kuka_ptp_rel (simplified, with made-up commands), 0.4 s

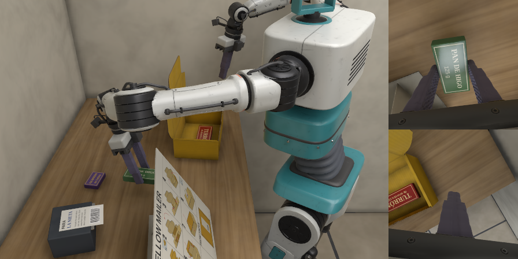R joints 110 56 -115 111 -88 67 -120, 477 -243 187, 18 10 -98, -12 -99 -12, 0. L joints 93 54 -114 89 104 -76 53, 429 320 80, -23 -10 -97, 40 -92 0, 53. Torso joints 399. Base. Camera -228 943 804, 49 -68 -54, -82 -57 -3

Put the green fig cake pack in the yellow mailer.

R: PTP_REL {A1 0.15, A2 -0.01, A3 0.08, A4 -0.02, A5 0.16, A6 0.17, A7 -0.04}
L: PTP_REL {A1 8.09, A2 -2.72, A3 1.30, A4 14.51, A5 -1.05, A6 -8.36, A7 -10.91}
L: GRIP(50.1)
SET_torso({t1 -1.4})
